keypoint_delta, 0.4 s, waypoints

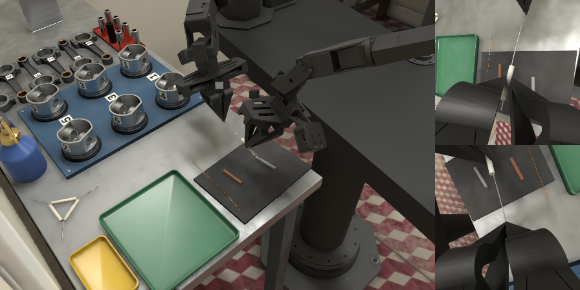R -13 582 639, 17 95 -26, -86 1 -51, 0. L 44 581 553, -46 89 -3, 77 42 48, 6. Camera 659, -3 72 69, 100 4 0

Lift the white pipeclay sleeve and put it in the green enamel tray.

R504500493 L500500500496498498503502502
